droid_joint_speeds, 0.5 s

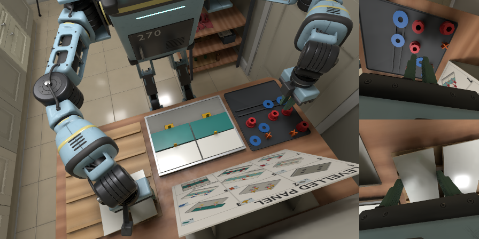R joints 111 23 -91 49 89 -84 -159, 670 -244 41, 2 1 -100, 9 -100 -1, 74. L joints 118 52 -91 95 91 -90 -49, 536 313 108, 1 -1 -100, 100 -1 1, 13. Torso joints 419. Base. Camera 811 -108 701, -50 9 -86, 30 95 -7

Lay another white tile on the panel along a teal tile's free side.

[0.10, 0.29, -0.04, 0.85, 0.01, -0.06, 1.27, 0.41, 0.00, 0.00, 0.00, 0.00, 0.00, 0.00, 0.00, 0.88, 0.001, 0.000, 0.000, 0.000]
